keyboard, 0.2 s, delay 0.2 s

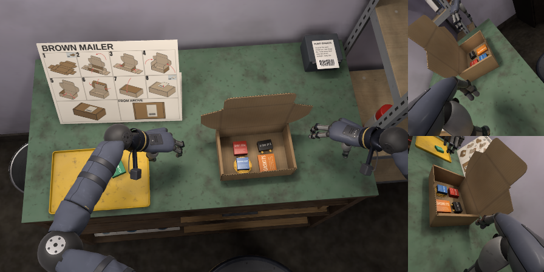R 389 1143 413, -7 100 5, -82 -9 56, 96, tips 15 -12 123, 24 105 124, 7 106 125, -10 40 66, -21 39 60. L -115 1158 382, 0 100 0, -96 0 -28, 59, tips 15 -10 124, 24 -84 126, 6 -84 126, -10 -40 66, -22 -39 59. Base. Camera 1266, 0 93 36, 100 0 0

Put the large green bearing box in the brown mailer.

R> x1 L> a60 f21 s5 q3
